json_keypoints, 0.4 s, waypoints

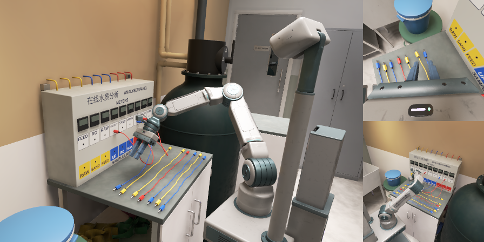R 536 242 139, 6 63 -77, 100 -7 1, 25. Base. Camera -225 942 605, 57 -77 -28, -79 -61 7
{"arm": {"points": [529.9, 165.7, 231.7, 514.2, 243.4, 138.8, 558.8, 240.1, 139.3]}, "base": [0.0, 0.0, 0.000]}

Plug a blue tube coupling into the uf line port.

{"arm": {"points": [560.8, 226.9, 138.1, 530.1, 300.1, 45.3, 574.6, 305.3, 45.5]}, "base": [-0.1, 0.0, 0.000]}
